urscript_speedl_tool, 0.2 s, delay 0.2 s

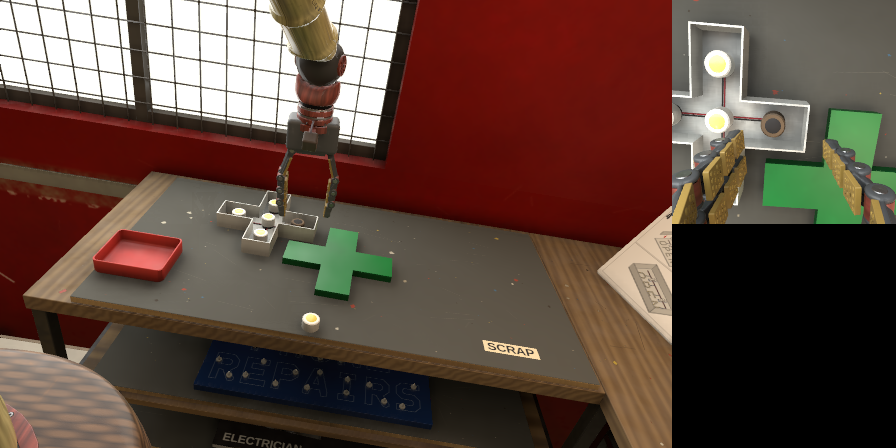R -1 458 807, 0 100 -1, 100 0 0, 74. Camera 546, 7 52 85, 99 -13 0

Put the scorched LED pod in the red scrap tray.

speedl(in_tool([0.005, -0.004, 0.019, 0.00, -0.03, 0.15]), a=5)
rq_move(183)
